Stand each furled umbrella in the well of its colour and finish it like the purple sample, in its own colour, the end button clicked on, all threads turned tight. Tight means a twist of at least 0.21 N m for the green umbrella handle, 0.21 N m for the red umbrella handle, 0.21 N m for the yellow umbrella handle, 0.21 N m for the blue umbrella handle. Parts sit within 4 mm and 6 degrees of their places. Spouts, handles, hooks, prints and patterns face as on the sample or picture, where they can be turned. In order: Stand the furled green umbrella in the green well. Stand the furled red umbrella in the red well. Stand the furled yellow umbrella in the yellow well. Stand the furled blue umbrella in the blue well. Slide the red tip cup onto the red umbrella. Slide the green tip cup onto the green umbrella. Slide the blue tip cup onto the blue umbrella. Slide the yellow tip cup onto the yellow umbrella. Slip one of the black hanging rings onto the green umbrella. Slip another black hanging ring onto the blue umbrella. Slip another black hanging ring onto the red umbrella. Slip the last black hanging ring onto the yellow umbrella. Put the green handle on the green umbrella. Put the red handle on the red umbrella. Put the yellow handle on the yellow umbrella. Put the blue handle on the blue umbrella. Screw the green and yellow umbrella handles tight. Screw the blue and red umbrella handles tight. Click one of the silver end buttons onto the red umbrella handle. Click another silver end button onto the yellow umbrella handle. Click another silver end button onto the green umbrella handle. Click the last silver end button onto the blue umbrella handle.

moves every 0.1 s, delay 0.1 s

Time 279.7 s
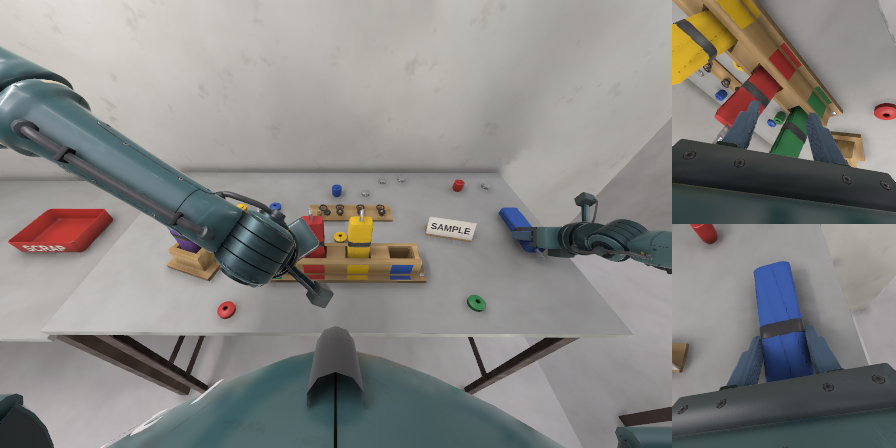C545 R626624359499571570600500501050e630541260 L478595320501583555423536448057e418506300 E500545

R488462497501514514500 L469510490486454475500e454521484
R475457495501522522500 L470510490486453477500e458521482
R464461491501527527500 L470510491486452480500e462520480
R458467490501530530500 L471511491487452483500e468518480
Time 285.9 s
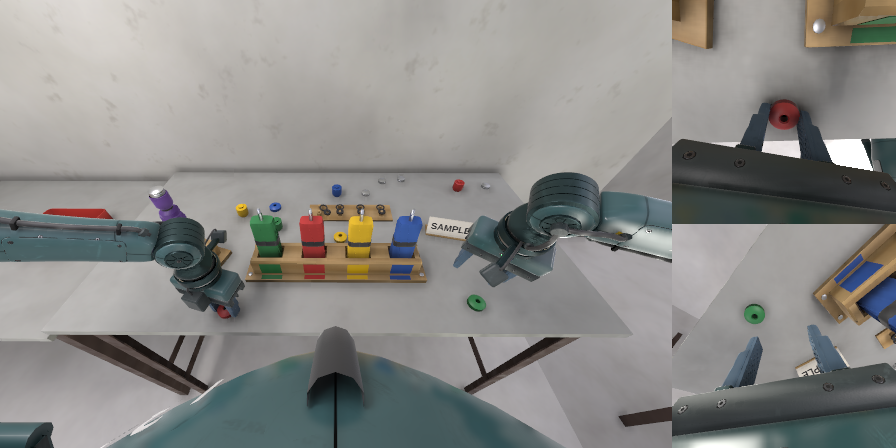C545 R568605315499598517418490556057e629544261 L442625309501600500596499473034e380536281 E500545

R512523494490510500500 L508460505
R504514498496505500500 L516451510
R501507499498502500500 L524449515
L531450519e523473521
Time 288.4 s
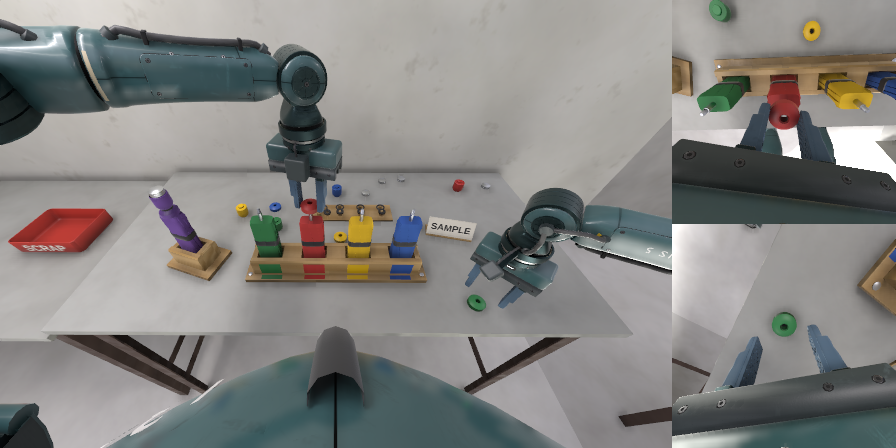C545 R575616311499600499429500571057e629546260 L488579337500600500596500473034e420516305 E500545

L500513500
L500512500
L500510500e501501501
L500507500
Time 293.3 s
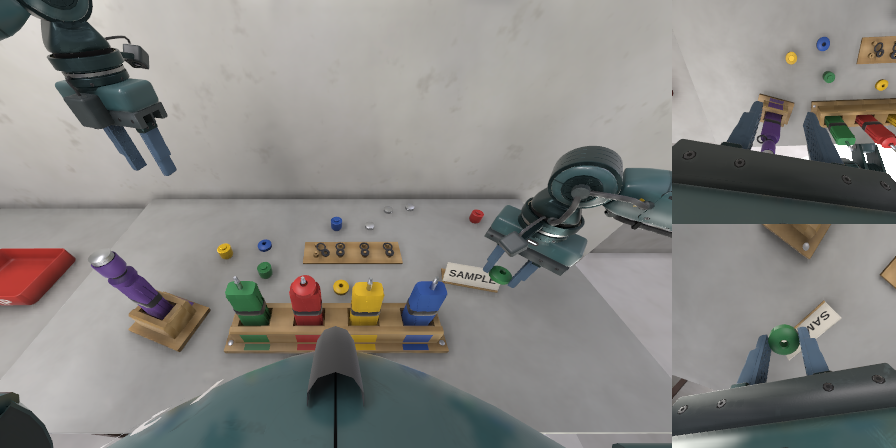C545 R575600311499600500429500571034e630542259 L425556337501600500596499473051e382516277 E500545

L500500500500500500505
R500497500500498500500 L501501501
R498493500500495500500 L504505502
R492485499500489500500 L513514507
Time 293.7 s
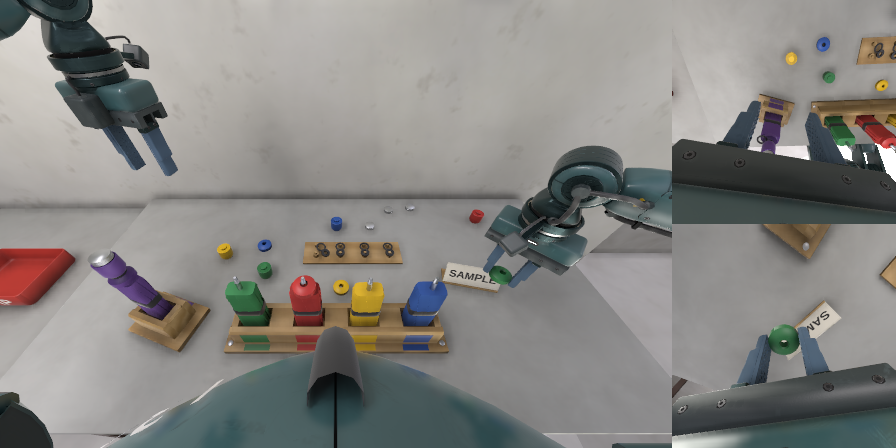C545 R575599311499600500429500570034e630542259 L425557338501600500596499473056e382516277 E500545

R484478498500481500500 L523525513
R471474497500470500500 L530537518
R460474495500460500500 L534545520
R453476494500454500500 L534550520e523512528
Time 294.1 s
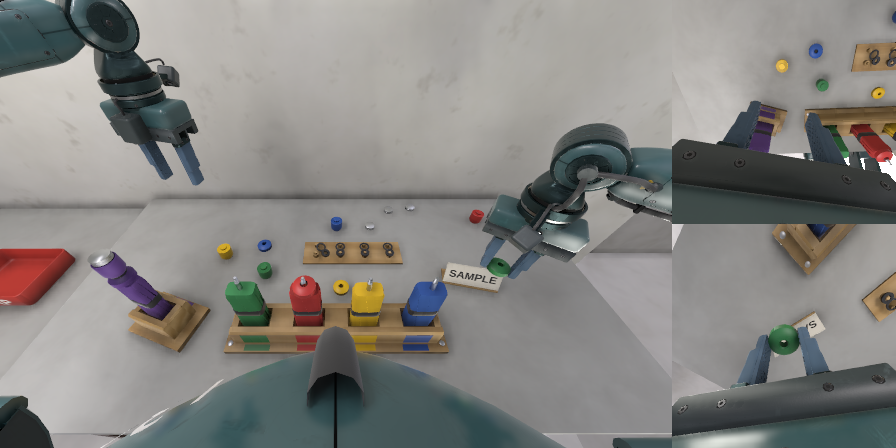C545 R569591311499600500413499549034e628540264 L434566342501600500596499473056e386518283 E500545

R453480494500452500500 L532552519e523514526
R454485495499451500500 L528555517501499500500e522518524
R455487495499451500500 L524557514e520523521
R455489495500450501500 L519559511e518526518
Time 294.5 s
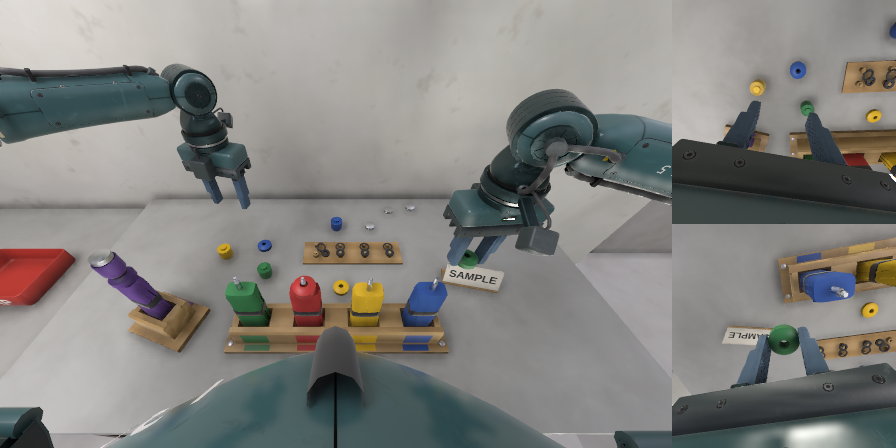C545 R550583308500600500401500483034e619537280 L447588350501600500596499473056e396524294 E500545

R456490495500449501500 L514557509e517525515
R457491495500450501500e465494530 L508543505
R458492494500450500500e463493528 L504528502
R458492494500449500500e461494526 L501516501
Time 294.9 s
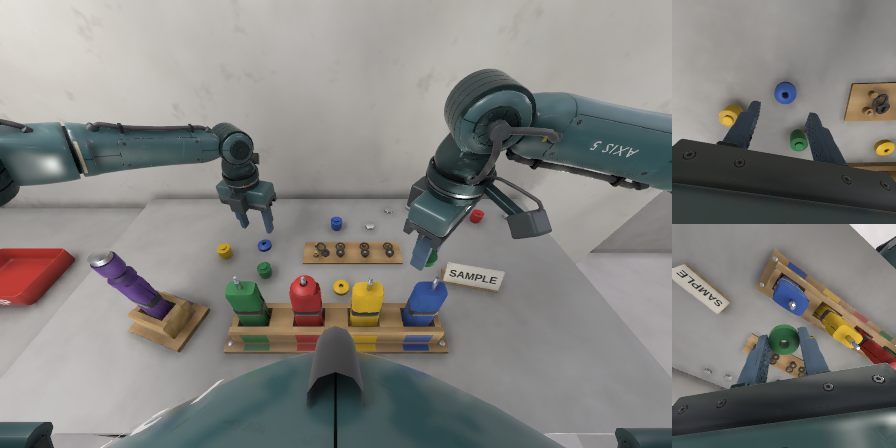C545 R531578306499600499437499422034e605535294 L453610353501600500596499474056e403533301 E500545

R458493495500449500500e461496523 L500509500
R457494495500449501500
R456494495500449501500
R457494495500450501500e457490514
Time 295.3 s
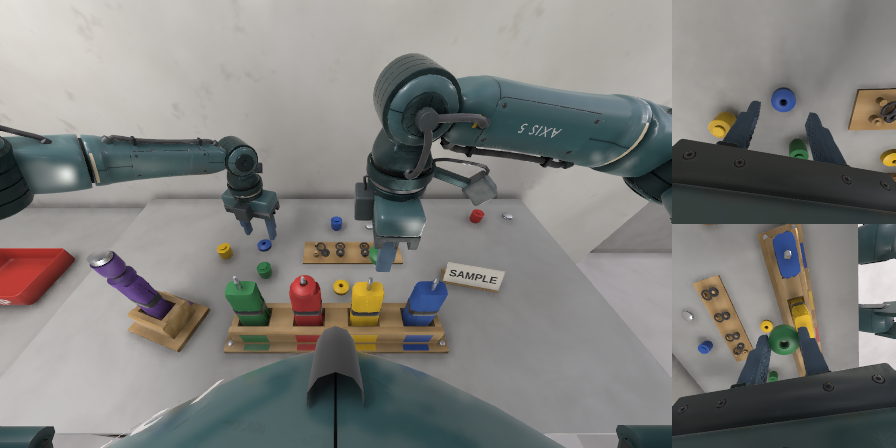C545 R514575304500600500506500400034e588532304 L454614353501600501596499474056e404536301 E500545

R456495495500450500500e458486511
R455496495500449500500e455491509
R454497494500450500500e453499507
R451497494500450501500e450500504
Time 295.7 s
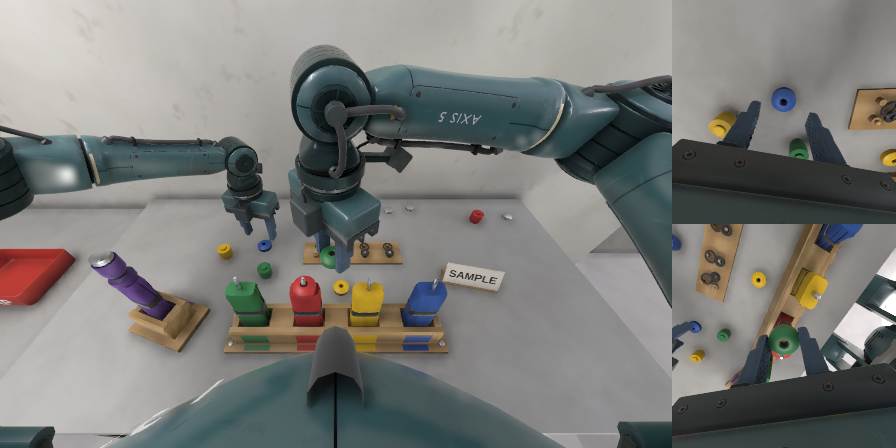C545 R493573301500600499576500435034e565529310 L454615353501600501597499474056e404536301 E500545

R450498494500452501500
R448500494500454501500
R450502494500458501500
R458505495500467500500e462497493
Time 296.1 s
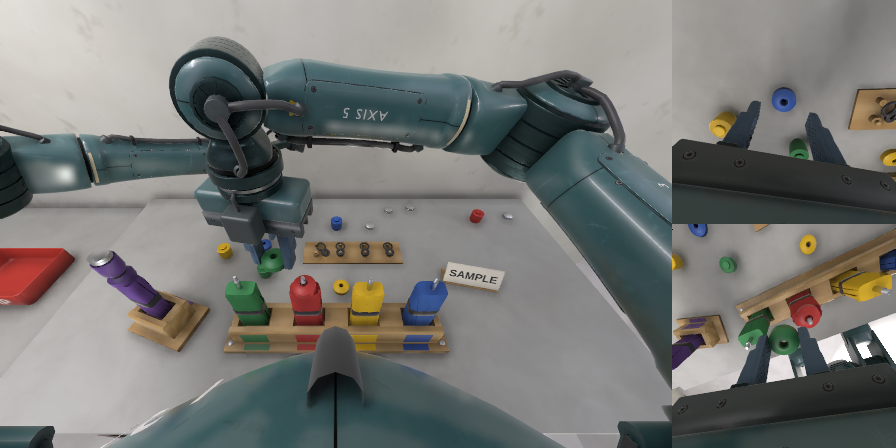C545 R475572299499600499599501489034e549529310 L454614353501600501597499474056e404535301 E500545

R471506497500478500500e474491493
R486507499500488501500e488492496
R495506500500495501500e498498499
R500504500e500501500
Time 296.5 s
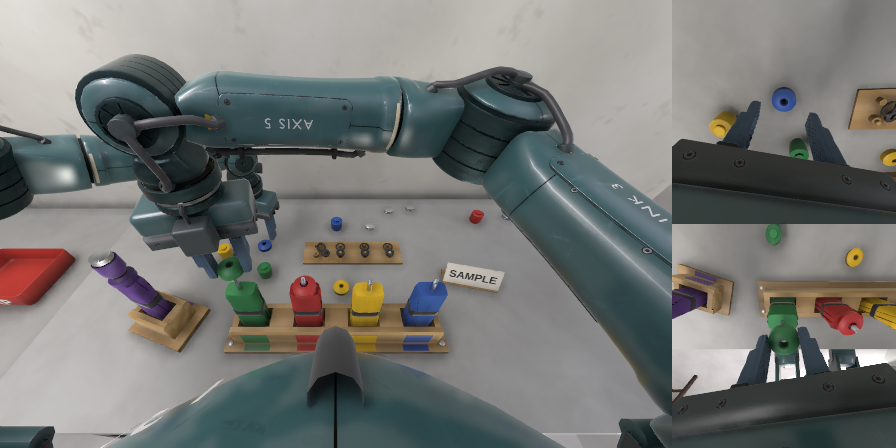C545 R462575297500600499597501525034e536527308 L454614353501600501597499474056e404536301 E500545

Re500501500
R501500500500500500500
hold
R500500500
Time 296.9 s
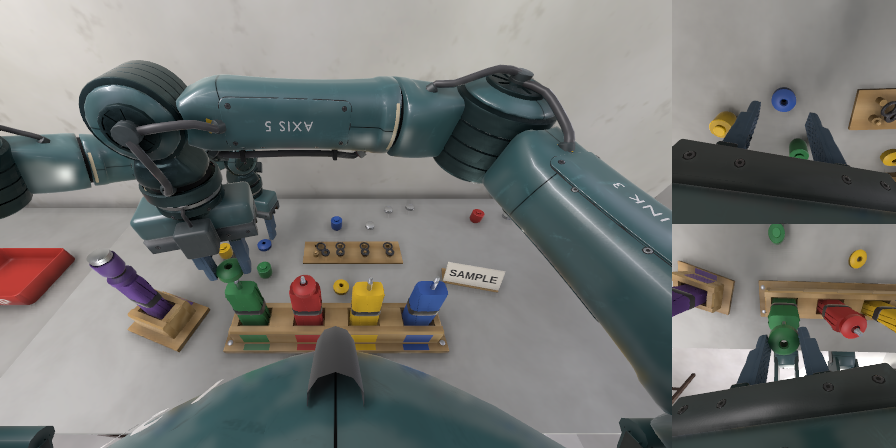C545 R462575297499600499597501526034e537527308 L454614353501600501597499474056e404535301 E500545

R500502500
R500504501
R500507501
R500508500
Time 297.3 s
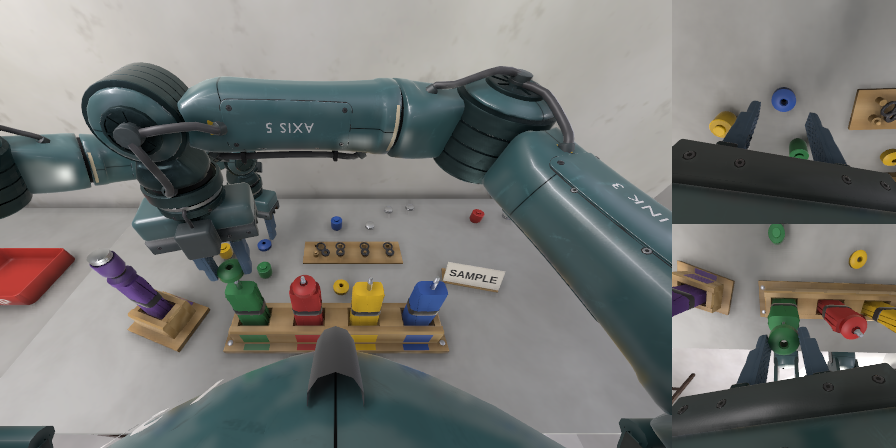C545 R462576298499600499597501526034e537527308 L454614353501600501597499474056e404535301 E500545

R500510499
R500511500
R500513501
R500513500
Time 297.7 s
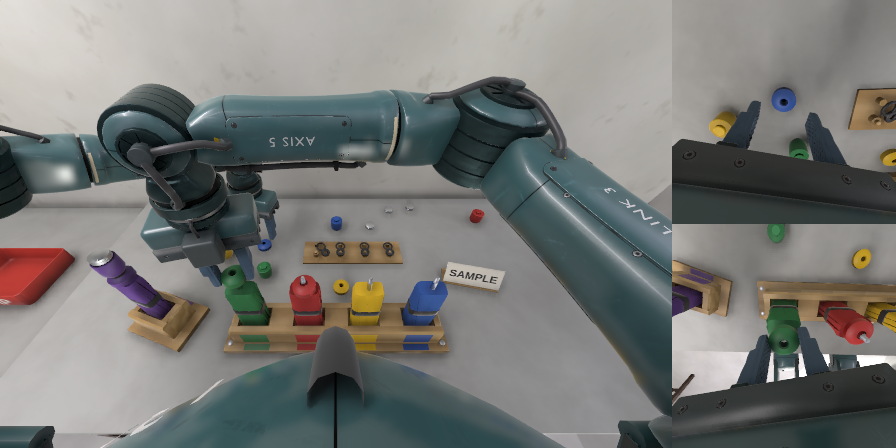C545 R462580297499600499597501526034e537529308 L454614353501600501597499474056e404535301 E500545

R500511500
R500509500
R500507500
R500505500
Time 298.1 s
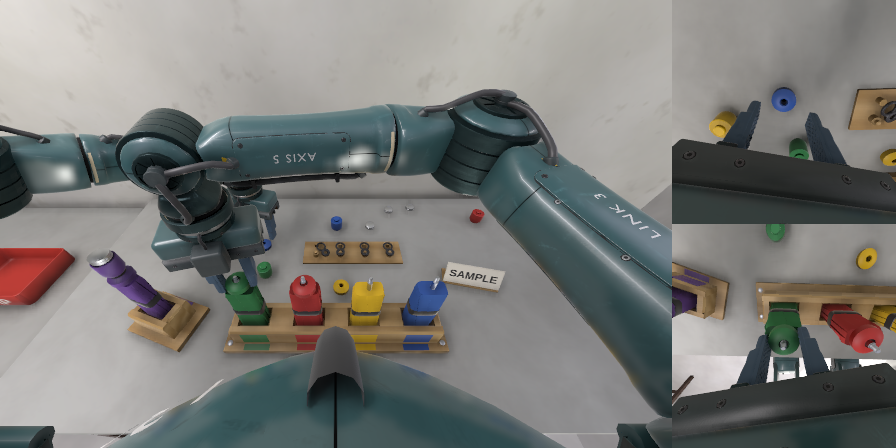C545 R462585298499600499597501526034e537532308 L454614353501600501597499474056e404535301 E500545

R500503500
hold
hold
hold
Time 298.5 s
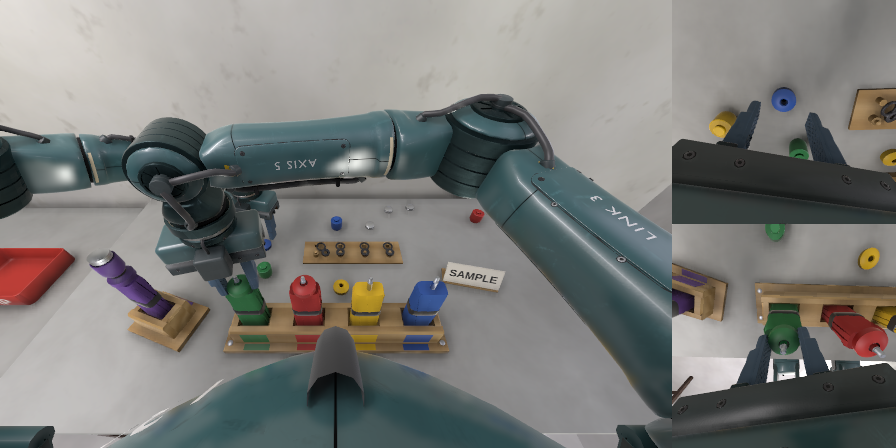C545 R462586297499600499597501526034e537532308 L454614353501600501597499474056e404535301 E500545

R500500500500500500516 L500507501
L500514501
L500522500
R500498500 L500524500
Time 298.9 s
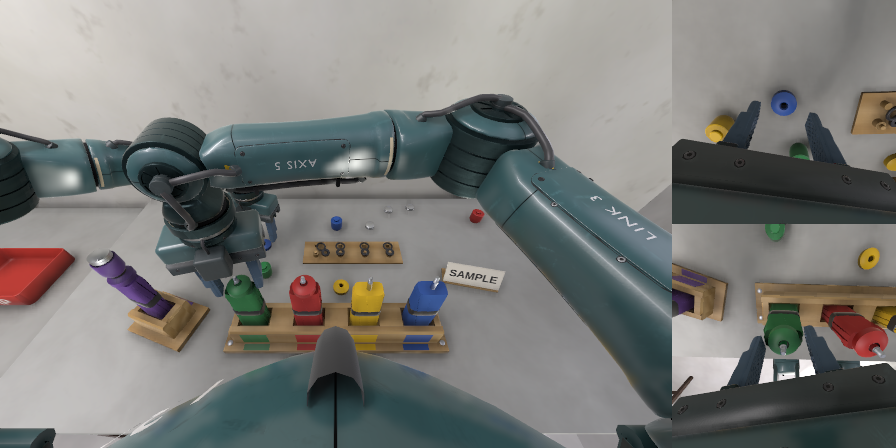C545 R462586297499600499597501526050e537532308 L454618354501600501597499474056e404537302 E500545

R500493500 L500521500
R501485500 L500515500500500500460
R505476501 L500507500500500500460
R513468502 L500502500500500500460
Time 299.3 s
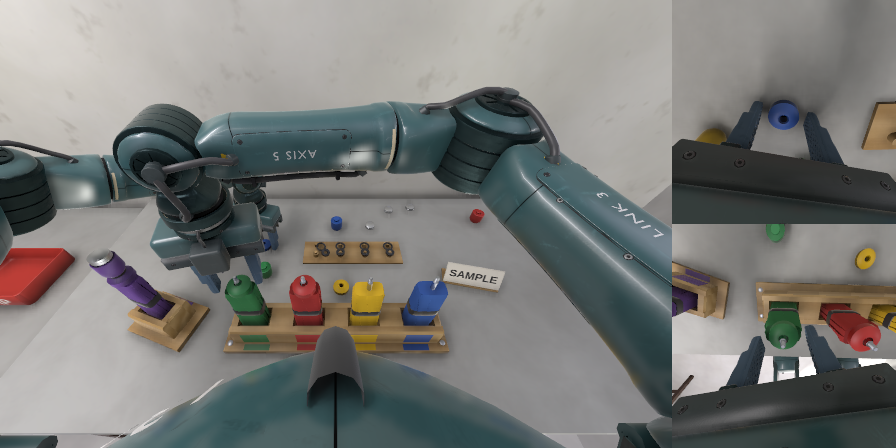C545 R462582298499600499597501526050e537531308 L454625354501600500597499474047e405542302 E500545

R532469504 L500500500500500500460
R550473507 L500500500500500500465
R563479509
R566483509
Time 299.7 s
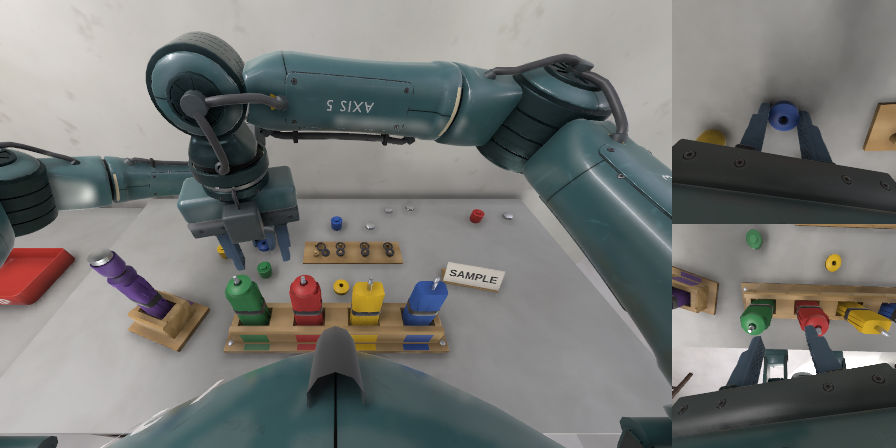C545 R477570300499600499597502526050e549525310 L454626354501600500597499474034e405542303 E500545

R566487509e566491493
R567489509e566489486 L500499500
R568490509500500499500e566493480 L500493500
R569492509 L501486500
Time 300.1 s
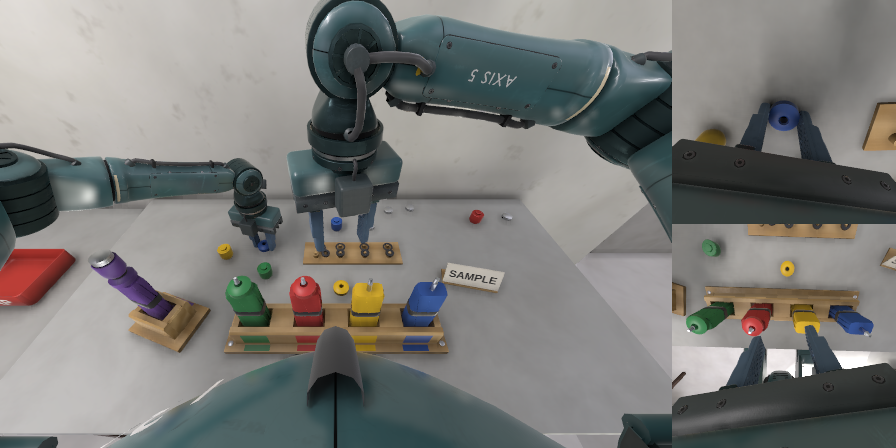C545 R505565304499600499597501526050e576523307 L454626354501600500597499474034e406542303 E500545

R567493509e560499469 L506473497
R567493509e560498462 L512463492
R568493509e555503459 L523455485
R568494509e547509459 L533456479
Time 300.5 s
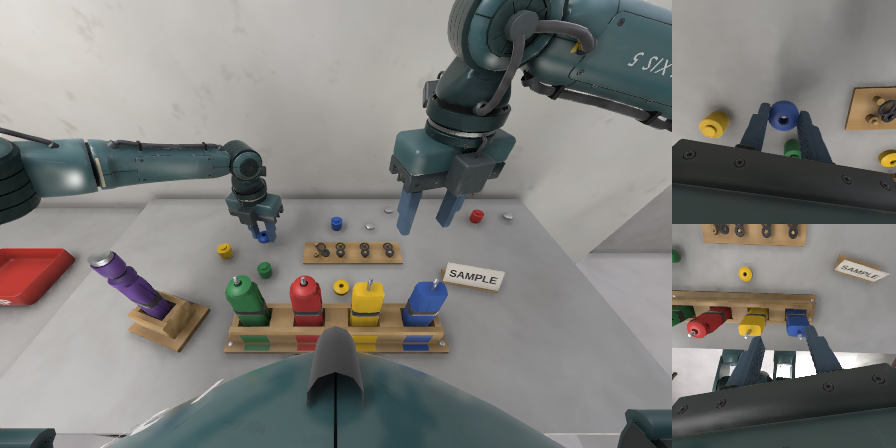C545 R532562308499600500597501526050e602522294 L457614352501600501597499474034e404537302 E500545

R569494510 L541460475
R569494510 L545464472e516479505
R568495510 L546468470e521478506
R568496510 L547470470
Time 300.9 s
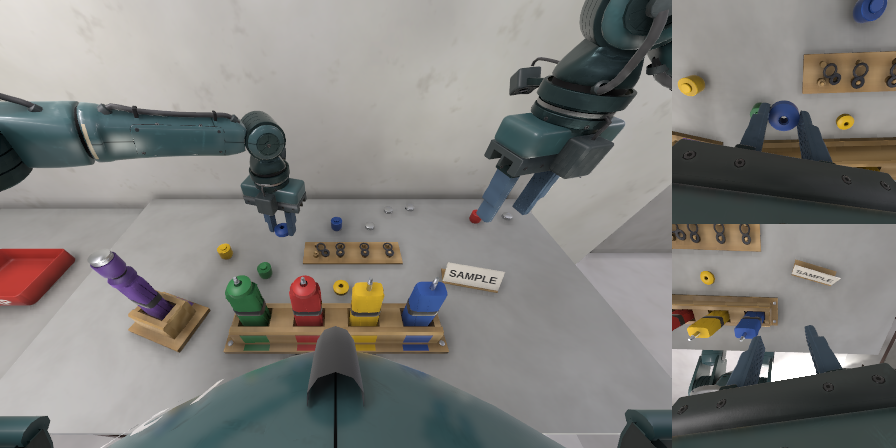C545 R564559312499600500597501526050e623528272 L476596339501600500597499474034e411525304 E500545

R567496510 L548473470
R562497509 L548476470
R549498507 L549477468e535484506
R532499505 L549478469e538483504
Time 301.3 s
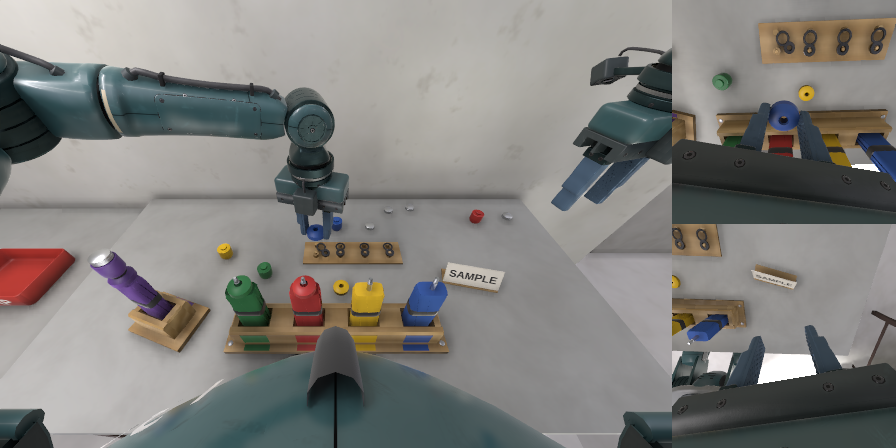C545 R587558315499600500597501526050e629532261 L494586327501600500597499474034e420520306 E500545

R518499503 L550479468e542485503
R508499502 L550481468e543487501
R503500501 L552482467e545489499
L552484467e547490496
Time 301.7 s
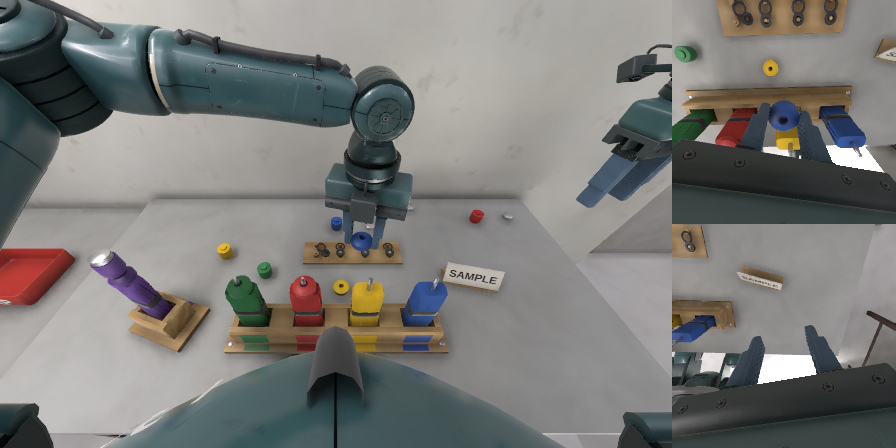C545 R594557316500600500597500526050e630533258 L514578314501600500597499474034e437514307 E500545

L550487468e547491493
L547490470
L536496477
L523501486
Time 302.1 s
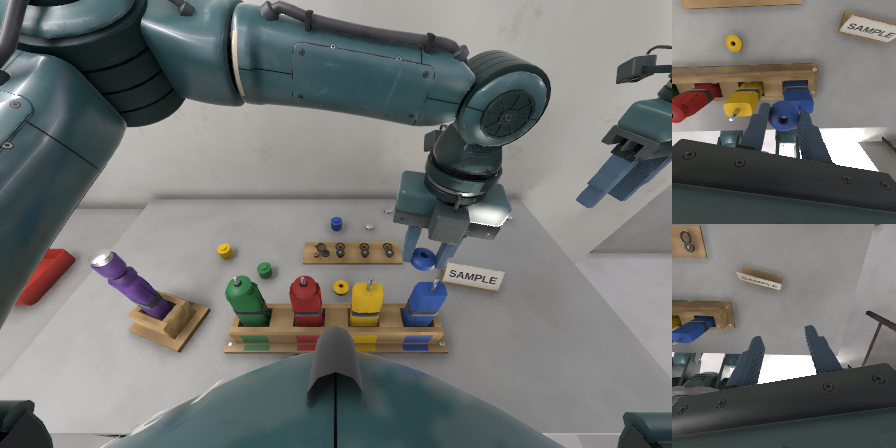C545 R594558316500600500597500526050e630533258 L534573300500600499596499474034e457510304 E500545

L510504494
L503504498
L500503500
hold
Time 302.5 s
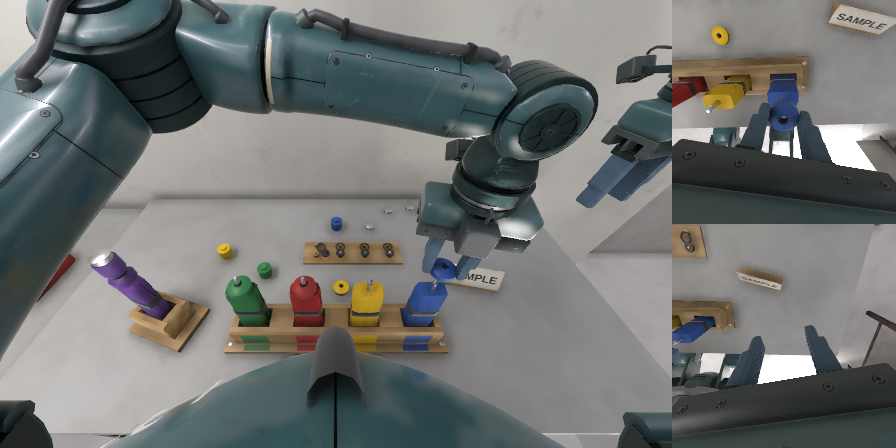C545 R594558316500600500597500526050e630533258 L539575298501600499596499474034e463511303 E500545

hold
hold
L499502500
L499504500
L499507500
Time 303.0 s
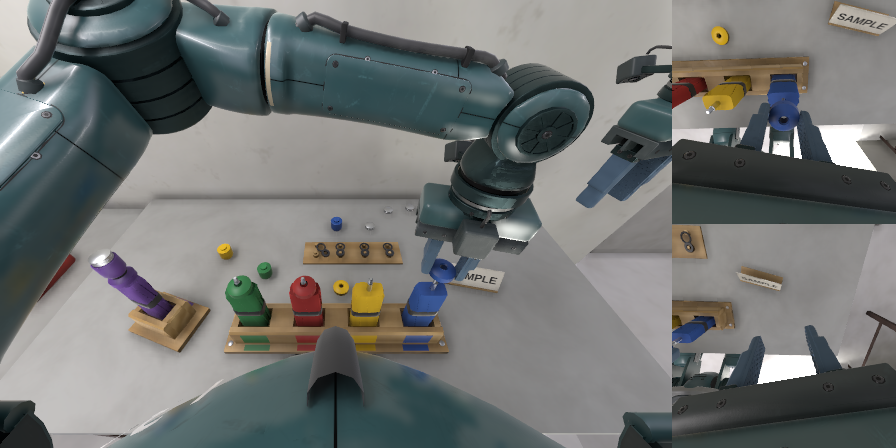C545 R594558316500600500597500526050e630533258 L538575298501600499596499474034e463511303 E500545

L500509500
L500511500
L500512500
L500512500
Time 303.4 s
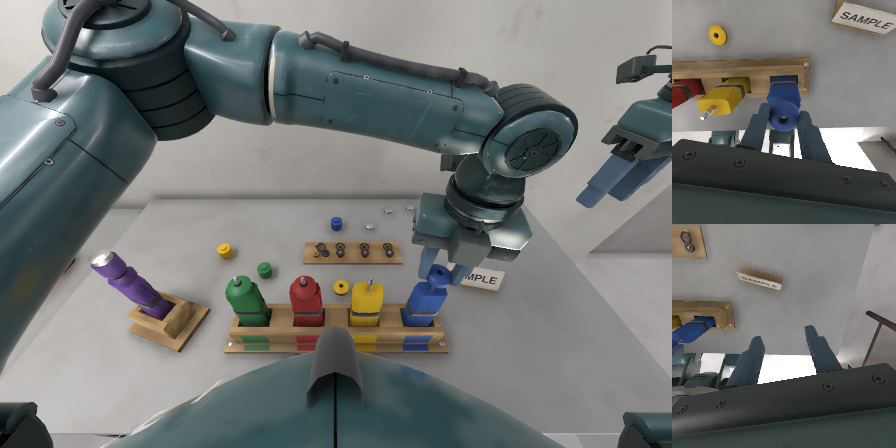C545 R594558316500600500597500526050e630533258 L538579298501600499597499474034e463513304 E500545

L500513500
L500512500
L500510500
L500507500e502499499
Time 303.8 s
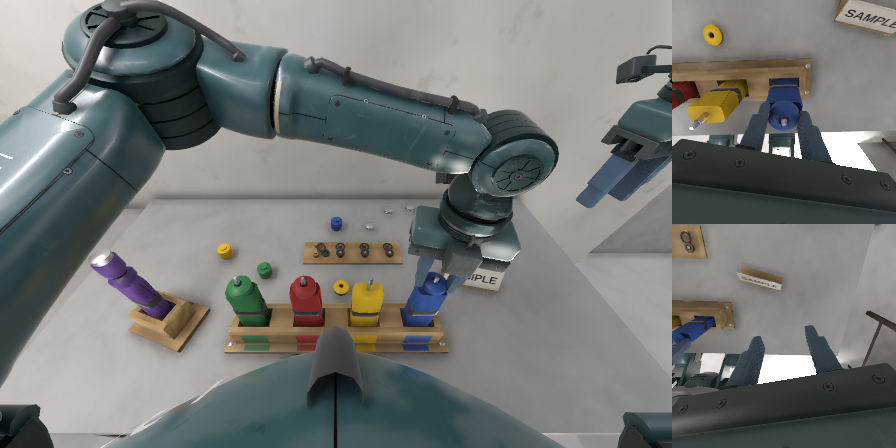C545 R594558316500600500597500526050e630533258 L538585298501600499597499474034e464516305 E500545

L500505500e501498499
Le499500500
hold
hold
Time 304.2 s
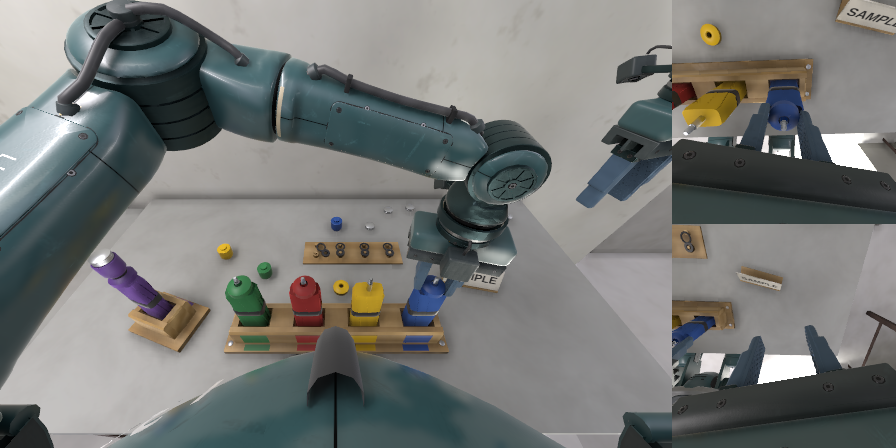C545 R594558316500600500597500526050e630533258 L538586298501600499596499474034e464516305 E500545

hold
L500500500500500500516
hold
hold
hold
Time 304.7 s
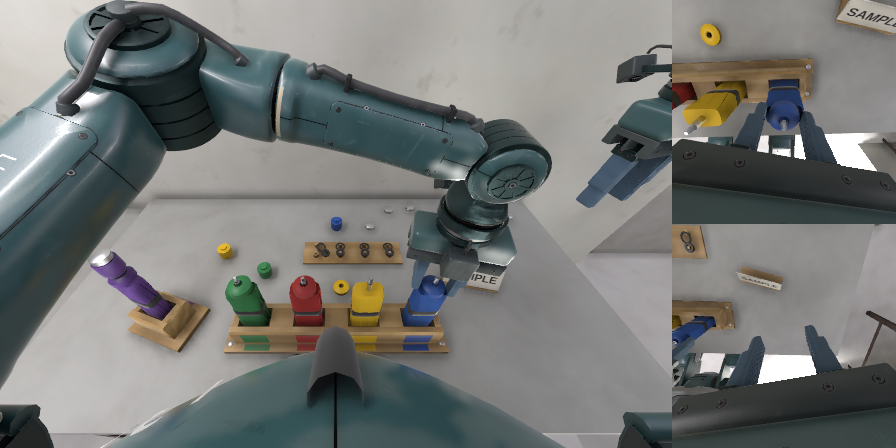C545 R594557317500600500597500526050e630533258 L538586298501600499596499474046e464516305 E500545

hold
hold
R499500500500500500506 L500496500
R497501500 L500490500
R488503501500502500500 L498479501
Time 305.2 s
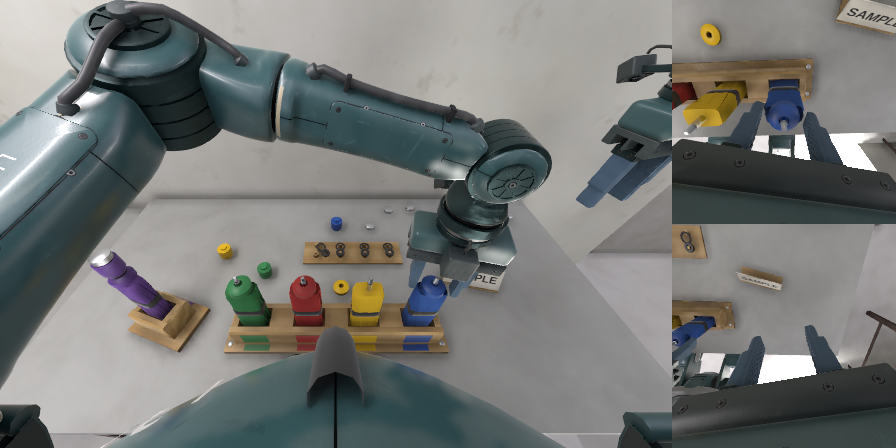C545 R594557316500600500597500526054e630533258 L538585298501600499596499474050e464516305 E500545

R476507502500506500500 L493469501
R461512502500511500500e493496517 L478465504
R446518503500516500500e488495526 L458466508e456480500
R437521504500520500500e483495535 L442472512e441483500
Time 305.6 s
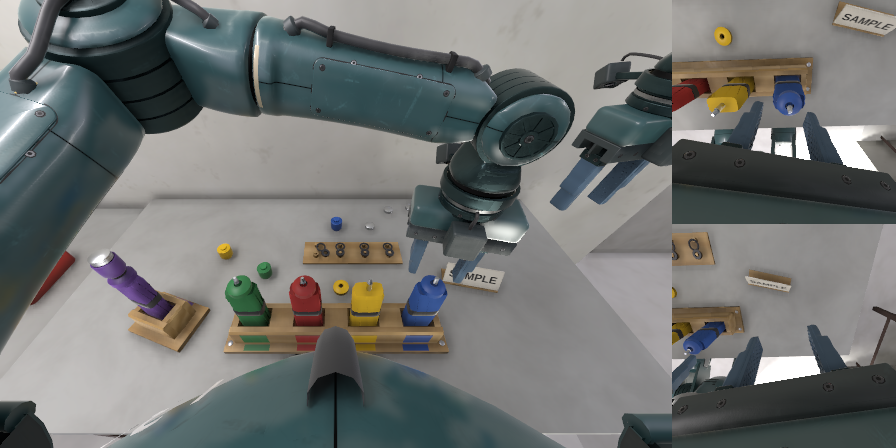C545 R581561317500600500599500515056e627531265 L532572299501600499596499474050e453508304 E500545

R436524504500522500500e478496539 L436479512500500500500
R437525503500524500500 L434484512
R436527503500526500500 L432487513
R437528503500527501500 L432488513
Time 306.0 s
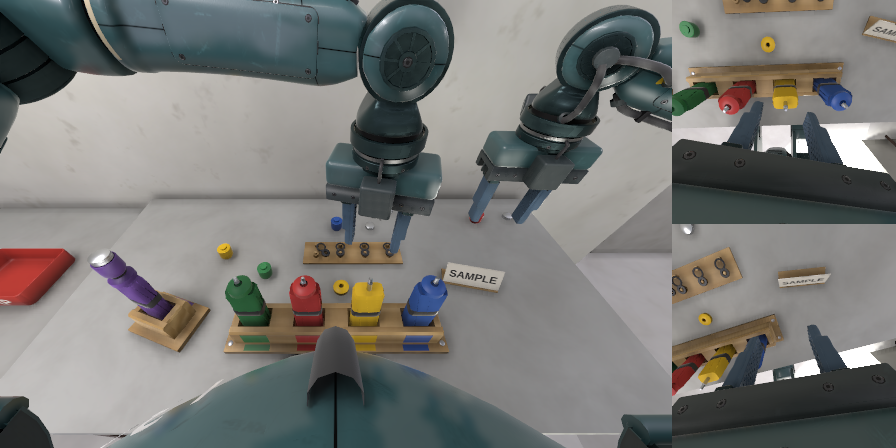C545 R558570318501600500599499488056e620530278 L509564304502600500596498474050e433506303 E500545

R439529504501527501500 L432490513e438506480
R440531504501527501500 L432491513e439507474
R440534504500527501500 L430492513
R443538503500526500500 L432493513
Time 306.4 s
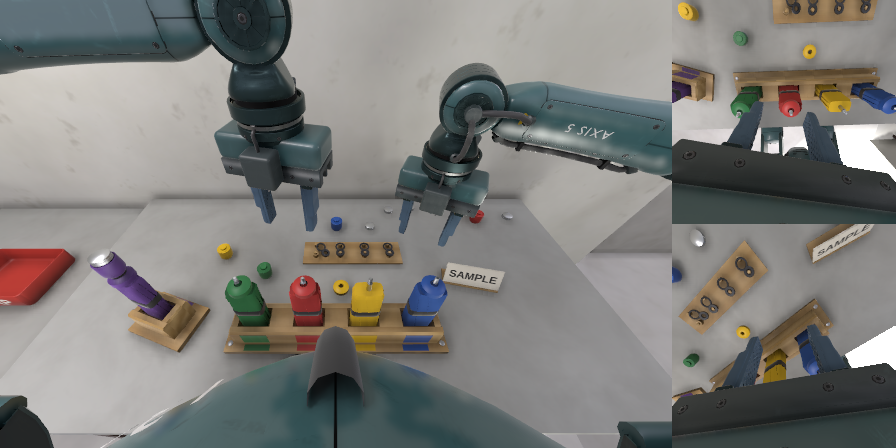C545 R533582319500600500588500452056e604532295 L481560309502600500596498474050e406508295 E500545

R446542503500525500500 L433494513
R452545503501523501500 L441496511
R459549503501521501500 L453497509e473510475
R471546503501516500500 L468498507
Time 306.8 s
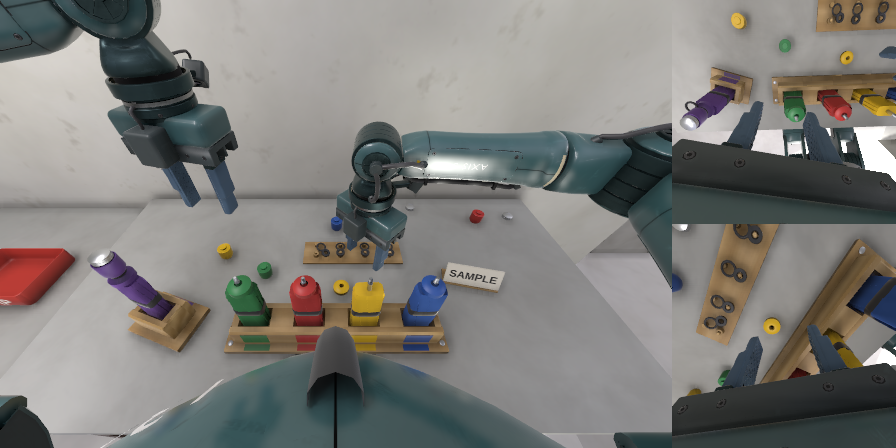C545 R510599320500600499566499424056e585540306 L455557315502600500596498474050e387515282 E500545

R484536502500511500500 L483499504
R495522502500506501500 L494500501
R499513501
R500506501501501500500
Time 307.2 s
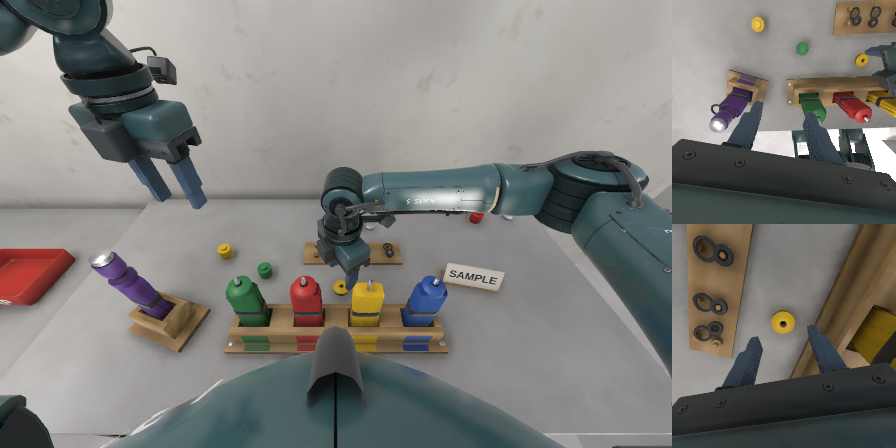C545 R502614320500600499552499414056e576548308 L446557317501600500596499474050e382517278 E500545

hold
hold
hold
hold
R500507500
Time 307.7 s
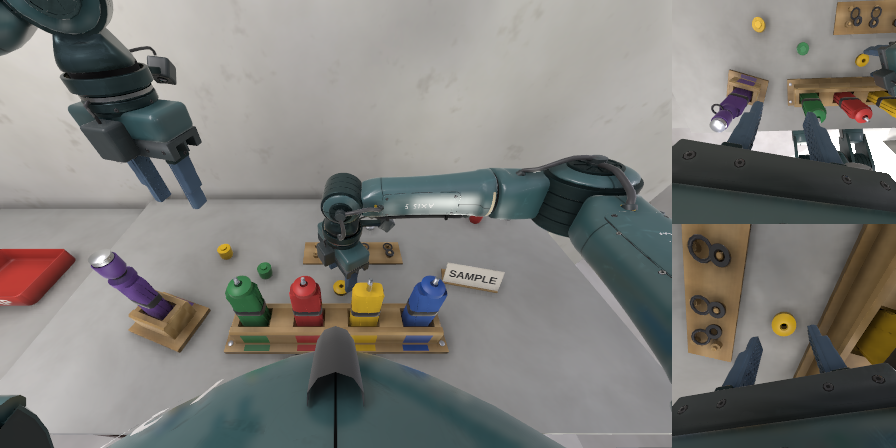C545 R502616320500600500551500414056e575549308 L446556317501600500596499474050e382517278 E500545

R500515500500500501500
R500522500
R501524500
R500521500
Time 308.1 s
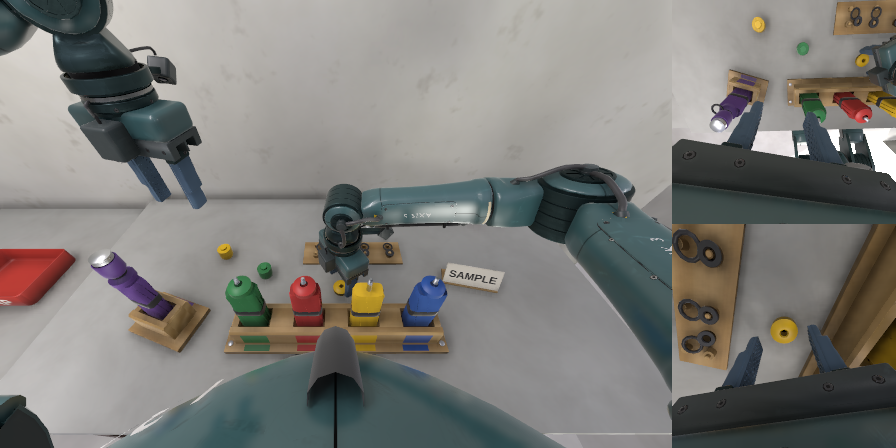C545 R502623320499600499551500414056e575553308 L446556317501600500596499474050e382517278 E500545

R500515500500500500460
R500507500500500500460
R500502500500500500460
R500500500500500500460
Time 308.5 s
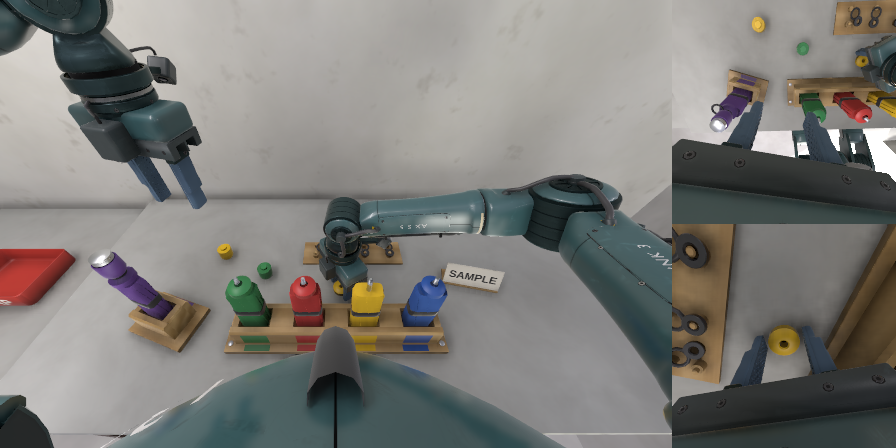C545 R502627320499600499551500414039e575555308 L446556317501600500596499474050e382517278 E500545

R500499500500500500465
hold
hold
R500493500
